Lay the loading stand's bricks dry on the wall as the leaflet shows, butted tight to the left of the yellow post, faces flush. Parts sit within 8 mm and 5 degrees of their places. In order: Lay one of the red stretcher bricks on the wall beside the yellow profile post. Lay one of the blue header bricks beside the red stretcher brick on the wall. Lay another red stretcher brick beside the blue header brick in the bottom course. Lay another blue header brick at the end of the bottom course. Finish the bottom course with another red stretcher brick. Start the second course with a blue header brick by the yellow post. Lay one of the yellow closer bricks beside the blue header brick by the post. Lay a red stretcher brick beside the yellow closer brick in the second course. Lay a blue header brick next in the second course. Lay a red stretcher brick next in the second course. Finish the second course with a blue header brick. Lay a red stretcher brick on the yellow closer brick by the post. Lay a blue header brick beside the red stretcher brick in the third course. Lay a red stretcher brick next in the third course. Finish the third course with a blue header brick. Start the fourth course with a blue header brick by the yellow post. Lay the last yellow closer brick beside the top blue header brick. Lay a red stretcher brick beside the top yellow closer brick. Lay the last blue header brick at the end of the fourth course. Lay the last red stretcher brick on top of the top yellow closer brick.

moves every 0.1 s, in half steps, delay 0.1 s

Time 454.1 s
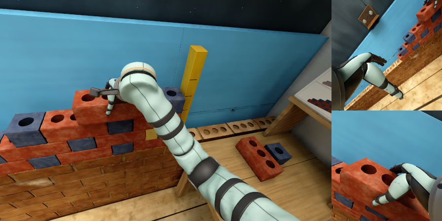C542 R465580347459591505474483595081t513495604i517591602m502589605e540593298 L381529221500600500535500406081t513510603i518411604m503410605e399526139 E478523

R513496519
R510494507502500502500
R510490501
hold
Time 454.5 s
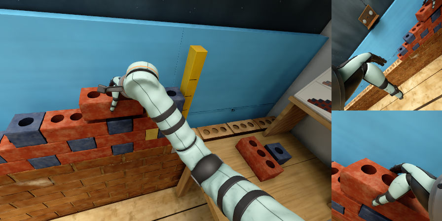C542 R466583353458591505474483595081t512495604i517591602m502589605e542592299 L381529221500600500535500406081t513510603i518411604m503410605e399526138 E478523

hold
hold
hold
hold
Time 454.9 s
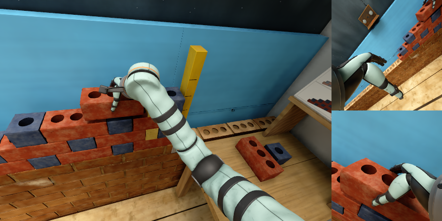C542 R467583353458591506475482595081t512495604i517591602m502589605e543593299 L381529221500600500535500406081t513510603i518411604m503410605e399526139 E478523

R506482496
hold
hold
hold
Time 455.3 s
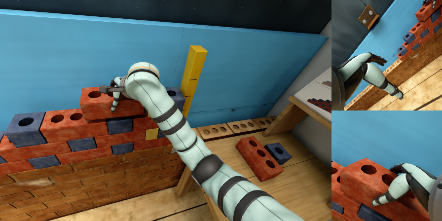C542 R467583353458591506475482595081t512495604i517591602m502589605e543593299 L381529221500600500535500406081t513510603i518411604m503410605e399526139 E478523

R510488497
R516494499
R518496499
R516496499
R514496497
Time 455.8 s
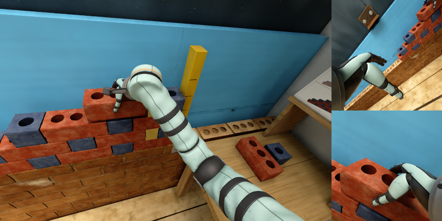C542 R469584354458591506475482595081t512495604i517591602m502589605e544594298 L381529221500600500535500406081t513510603i518411604m503410605e399526139 E478523

R510494497
R508490496
R504500496t501524501i500483504m501489501
Rt500508502i500494502m500496501
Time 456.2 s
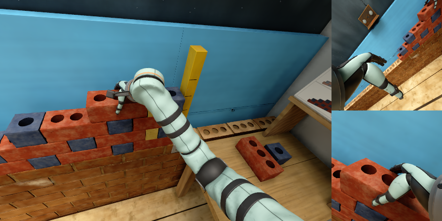C542 R470587354458591506475482595081t513495604i517591602m502589605e546595298 L380529221500600500535500406081t513510603i518411604m503410605e399526139 E478523

R504494496500500500500t500499500i500501500m500501500
Ri500501499m500502499
Rt501500500i500501499m500502499
Rt500499500i500501499m500502499
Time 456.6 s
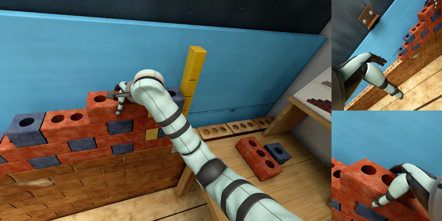C542 R470587354458590506475482595081t512493604i517593601m502591605e546596298 L380529221500600500535500406081t513510603i518411604m503410605e399526139 E478523

Rt500497500i500503498m500504498
Rt500497499i500503497
Rt500497499i500503498m500501499
Ri500500501
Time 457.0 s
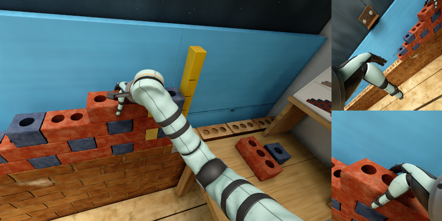C542 R470587355458590506475482595081t512489603i517596599m502594603e546596298 L380529221500600500535500407081t513510603i518411604m503410605e399526140 E478523

Rt500502500i500497502
Ri500495503
Rt500503500i500495502
R502494498t500499500i501505498m502500500
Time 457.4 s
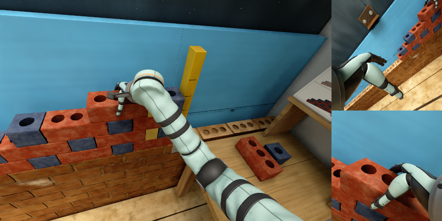C542 R470587355458591506475482595081t512490602i517594600m502594603e546596298 L380529221500600500535500406081t513510603i518411604m503410605e399526140 E478523

Rt501500500i501503499m502498500
Rt500504501i501499500m501497500
Rt500496498i500496503m500501500
R502496500t500494498m500502500
hold
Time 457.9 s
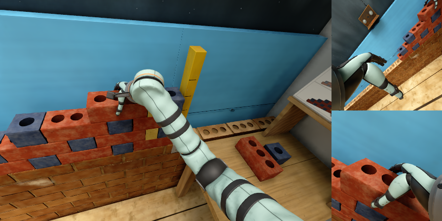C542 R470587355458591506475482595081t513491603i518595600m503592603e546596298 L380529221500600500535500407081t513510603i518411604m503410605e399526140 E478523

hold
Ri500498501
R502498498
hold
R502492498t500495497i500503497m500505496
R504482498t498495497i500504497
R512468495i500505496
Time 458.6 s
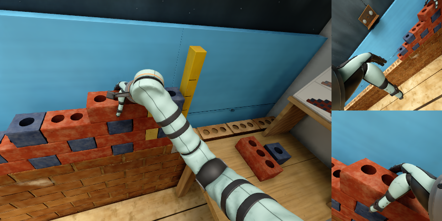C542 R470587355458591506475482595081t513484600i518595601m503595602e546595298 L380529221500600500535500406081t513510603i518411604m503410605e399526140 E478523

R526454493t500498498i500503498m500502499
R547454485t501499499i500501500
R573462478
R591474473500502496500
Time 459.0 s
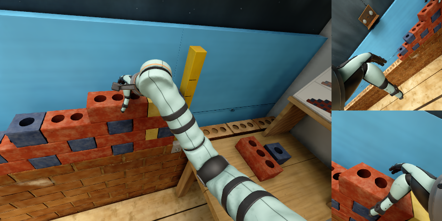C542 R475579353458590506475482595081t512480598i518600598m503599599e547594300 L380529221500600500535500406081t513510603i518411604m503410605e399526140 E478523

R599484471500502492500e562510495
R603492470501504488500
R603496472501506482500
R603498474501508478500
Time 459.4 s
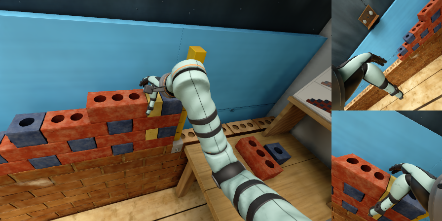C542 R496576348462592508476482595081t512480597i518599598m503599599e560597299 L380529221500600500535500406081t513510603i518411604m503410605e399526140 E478523

R603500476503510476500
R603504478502512472500
R603508482502514470500e569490484
R603514486502514470500e571492478
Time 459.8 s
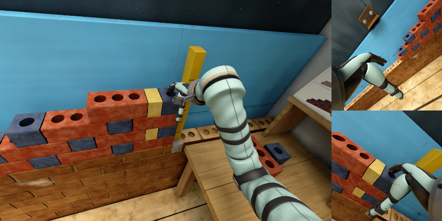C542 R519577345480597514480482596081t512480597i518599598m503599599e576596298 L380529221500600500535500406081t513510603i518411604m503410605e398526140 E478523

R602522488500512470500e589480471
R600528493500512470500e584486461
R600532497500512472500e560504455
R598536499501510476500e545518447
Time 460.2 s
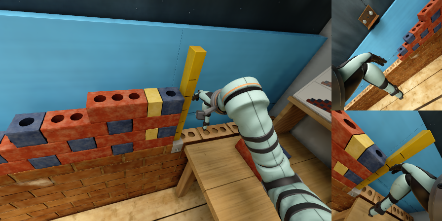C542 R542582344503598518485483597081t512480597i518599598m503599599e594593291 L380529221500600500535500406081t513510603i518411604m503410605e398526140 E478523

R594540501501508478500e541522444
R594542503499506480500e539520438
R596544505499502484500e538518434
R596544503499500488500
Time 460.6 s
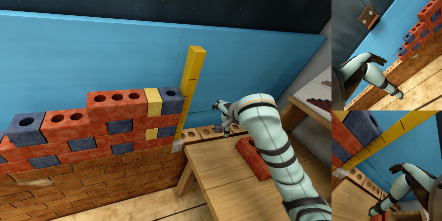C542 R564591345520596518488484598081t512480597i518599598m503599599e604597279 L380529221500600500535500406081t513510603i518411604m503410605e398526140 E478523

R594546503500500492500
R594544505500498496500
R596544505500496500500
R596542503500494502500
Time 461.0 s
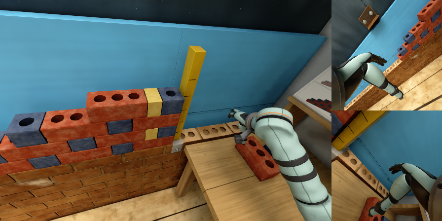C542 R585601348526595518486486598081t512480597i518599598m503599599e613599264 L380529221500600500535500406081t513510603i518411604m503410605e398526140 E478523

R596540503500492504500
R598538503500492506500e510502463
R598538503498492506500e507500476
R598538503498492506500
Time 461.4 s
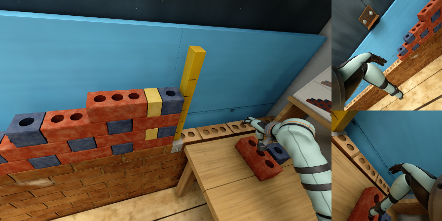C542 R606611350521596518481486597081t512480597i518599598m503599599e618599254 L380529222500600500535500406081t513510603i518411604m503410605e398526140 E478523

R598534501498494506500
R600534501500494504500
R600532503500494504500
R598530501e502488528
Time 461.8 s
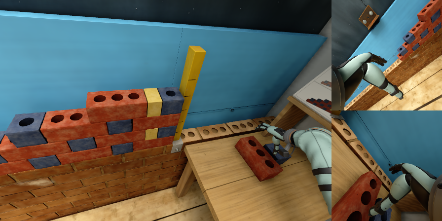C542 R628620352515597518476486596081t512480597i518599598m503599599e620597252 L380529222500600500535500406081t513510603i518411604m503410605e398526140 E478523

R596530501500498498500e498488536
R586528503e498486540
R570524502e498484542
R550520501
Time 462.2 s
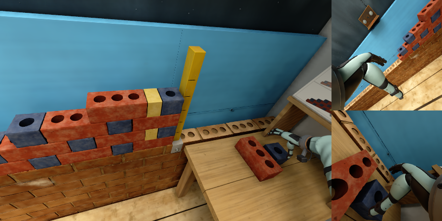C542 R649627354514597518474486596081t512480597i518599598m503599599e620593259 L380529222500600500535500406081t513510603i518411604m503410605e398526140 E478523

R528514500
R512508501
hold
R498496500
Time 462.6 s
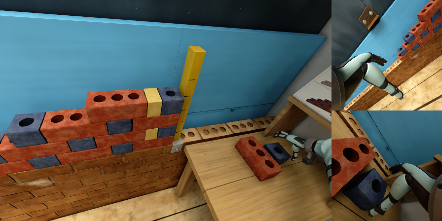C542 R657631354514597518474486596081t512480597i518599598m503599599e619591264 L380529222500600500535500406081t513510603i518411604m503410605e398526140 E478523

hold
hold
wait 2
R498498498
R496498496
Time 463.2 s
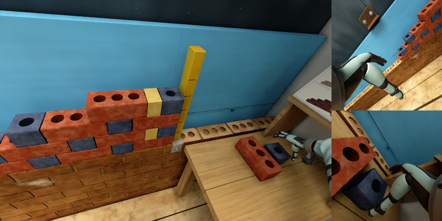C542 R657631354515597518475486596081t512480597i518599598m503599599e619591264 L380529222500600500535500407081t513510603i518411604m503410605e398526140 E478523

hold
R500496498
hold
R500498498
R500504498
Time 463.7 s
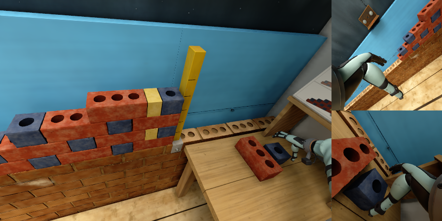C542 R657632354515597518474486596081t512480597i518599598m503599599e619591264 L380529222500600500535500407081t513510603i518411604m503410605e398526140 E478523

R500512498
R500526498
R500538498500500498500
R500540500
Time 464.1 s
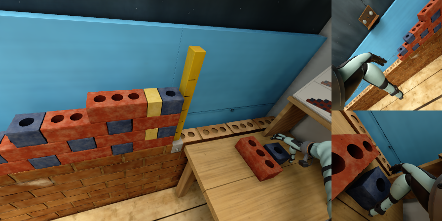C542 R657637354515597518474486596081t512480597i518599598m503599599e618592265 L380529222500600500535500407081t513510603i518411604m503410605e398526140 E478523

R500534500
R500522498
R500510498
R500502498
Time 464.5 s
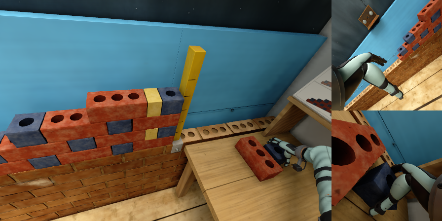C542 R657644354515597518474487596081t512480597i518599598m503599599e616594267 L380529222500600500535500406081t513510603i518411604m503410605e398526140 E478523

hold
hold
Rt500504503i500498501m500496503
hold
Rm500495503
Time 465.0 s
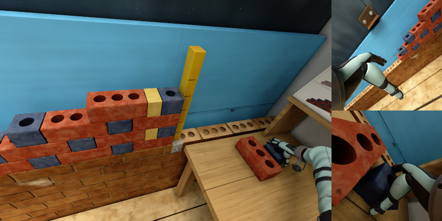C542 R657644354516597518475486596081t512482599i518599598m503597601e616594268 L380529222500600500535500407081t513510603i518411604m503410605e398526140 E478523

Rm500495503
Rt501501501m500495503
Rt501501501m500495503
Rt500496498m500494502
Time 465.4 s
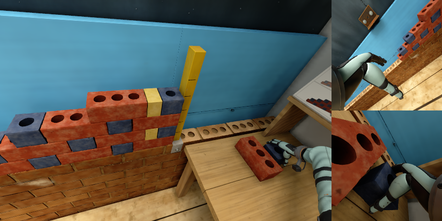C542 R657644354516597518475486596081t513484601i518599598m503592604e616594268 L380529222500600500535500407081t513510603i518411604m503410605e398526140 E478523

Rt500508503i500496502m500498500
Rt500520505i500489504m500494500
Rt501535505i499481506m500489501
Rt501540501i499474506m500484501
Rm500483501
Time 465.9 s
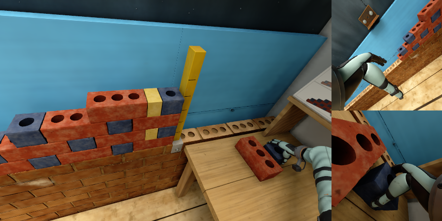C542 R657644354516597518474486596081t513495604i518595600m503590605e616594268 L380529222500600500535500406081t513510603i518411604m503410605e398526140 E478523

R500500498t501532500i500476505m500482501
hold
R500502498
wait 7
R500492496
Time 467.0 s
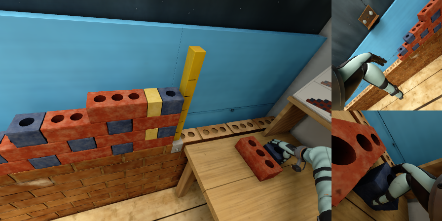C542 R657644355515597519474486596081t513496604i517593600m503590605e616594268 L380529222500600500535500407081t513510603i518411604m503410605e398526140 E478523

R502480496496502500500
R506454500
R508424504t499533500
R504404506
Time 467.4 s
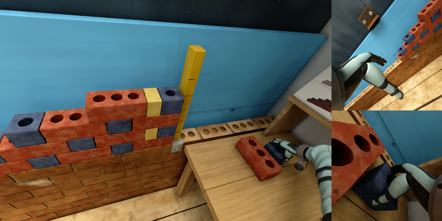C542 R657641354515598516475488596081t514495604i518592601m503589605e616593266 L380528221500600500535500406081t513510603i518411604m503410605e397526139 E478523

R494394504
R472402500
R444418495
R415430489502498500500
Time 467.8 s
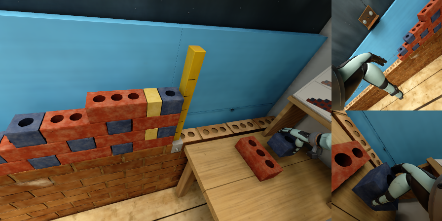C542 R656622355516597516475488596081t513496604i518592601m503589605e622588263 L380528221500600500535500407081t513510603i518411604m503410605e398526140 E478523

R397436484e506512458
R387444482
R381450482500498502500
R379454481
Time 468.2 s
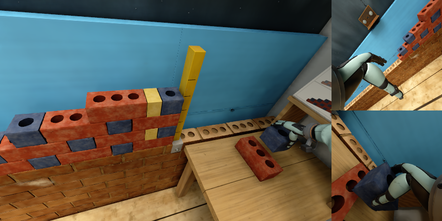C542 R635609351516597517475487596081t513496604i518592601m503589605e624590253 L380528221500600500535500407081t513510603i518411604m503410605e398526140 E478523

R381458480e502498494
R381460482
R379460483500498502500
R377462483
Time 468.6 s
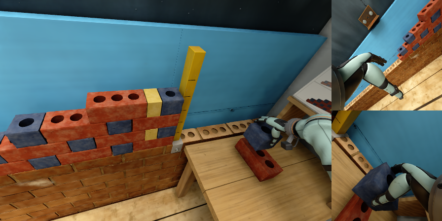C542 R609602346516597517474487596081t513496604i518592601m503589605e625589251 L380529222500600500536500407081t513510603i518411604m503410605e398526140 E478523

R377464483500498502500e500482542
R377462485
R377464485500496502500
R377464485
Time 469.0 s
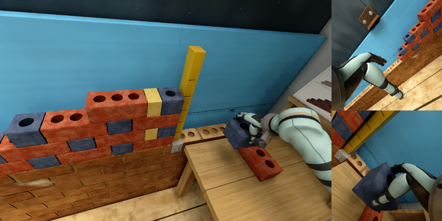C542 R582596342516597517474488596081t513496604i518592601m503589605e625584259 L380529222500600500535500407081t513510603i518411604m503410605e398526140 E478523

R377466485e479454589
R377468483e465460598
R377468483t499533500i500479505m501482501e448468605
R379470485500498502500
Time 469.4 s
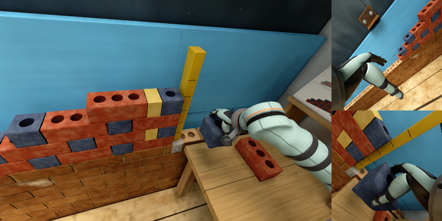C542 R556591337516597517473488595081t513496604i518592601m503589605e620573278 L380529221500600500536500407081t513510603i518411604m503410605e398526140 E478523

R377470485
R375474483e393500598
R375474481502496502500
R375476481
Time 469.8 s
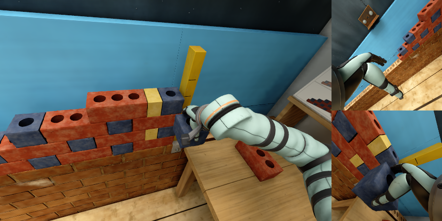C542 R529587332516597517473488595081t512495604i519592601m504589606e600570299 L380529221500600500536500407081t513510603i518411604m503410605e398526139 E478523

R375480481t501533500m499482500
R375482479500498502500e383452552
R377482479e386442540
R379482479500498502500e385444526
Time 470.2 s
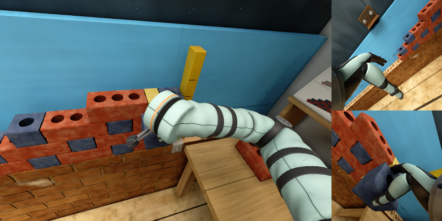C542 R502585328516597517471488595081t512495604i519592601m504589606e573562312 L380529221500600500536500407081t513510603i518411604m503410605e399526139 E478523

R381484476e382460512
R381486476e382482498
R379488477500496504500e381496486
R379486477e385504476
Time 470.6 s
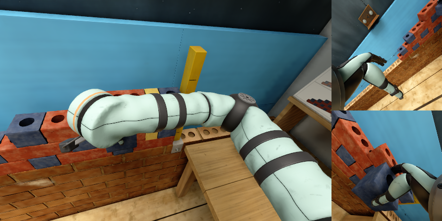C542 R475584322516597517471488595081t513495604i518592601m504589606e546553314 L380529221500600500536500407081t513510603i518411604m503410605e399526139 E478523

R383484478t501533500i498480504
R389484488
R402482499
R423482520
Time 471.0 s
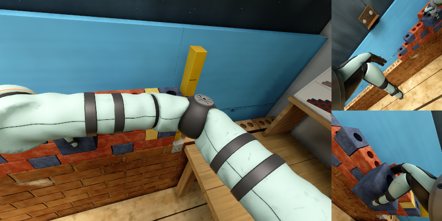C542 R449583318516597517470488595081t513495604i517592601m503588606e522552306 L381529221500600500536500407081t513510603i518411604m503410605e399526139 E478523

R444484543
R466484570
R481486589
R495494586502498502500
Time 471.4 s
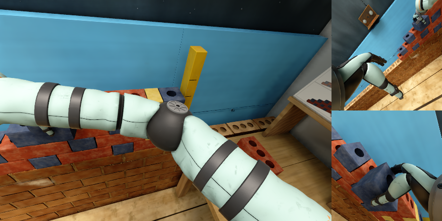C542 R435581326516597517470488595081t514495604i517591601m503588606e510550298 L381529221500600500535500407081t513510603i518411604m503410605e399526140 E478523

R506502572
R510506544
R511508521
R508502508
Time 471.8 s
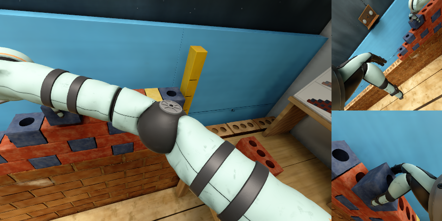C542 R433582341516597517470488595081t514495604i517591601m503588606e507549295 L381529221500600500535500406081t513510603i518411604m503410605e399526139 E478523

Rt498533500i500481504
hold
hold
hold
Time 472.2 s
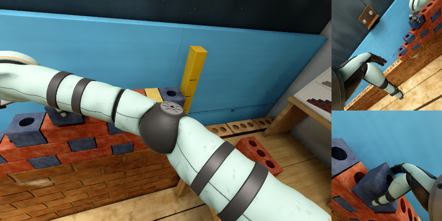C542 R434584343515597518469488594081t513495604i517591601m503588606e508550296 L381529221500600500535500406081t513510603i518411604m503410605e399526139 E478523

hold
R508490498
R510490497
hold
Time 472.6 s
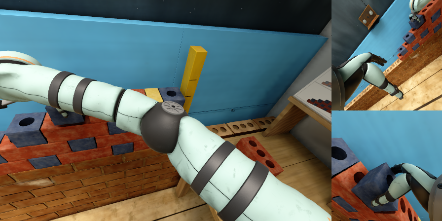C542 R434584343515597518469488594081t513495604i518591601m503588606e508550296 L381529221500600500535500406081t513510603i518411604m503410605e399526139 E478523

hold
hold
R510496499504498504500
R518502503506496506500
R518504503
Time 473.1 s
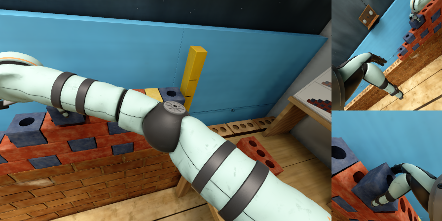C542 R435584344514597519469486594081t513495604i518591601m503588606e510551298 L381529221500600500535500406081t513510603i518411604m503410605e399526139 E478523

R512502499
R506498496
R504500496t499524502i500486504m500487501
Rt500508502i500495502m500495501
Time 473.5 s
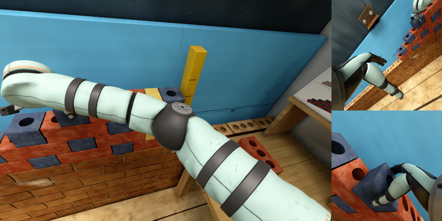C542 R437587344512597520468484593081t512495604i518591601m503588606e513553300 L381529221500600500535500406081t513510603i518411604m503410605e399526139 E478523

Rt500499500i500501500m500501500
Ri500500499m500501499
Rt500500501i500501499m500502499
R502496498t500499500i500501499m500502499
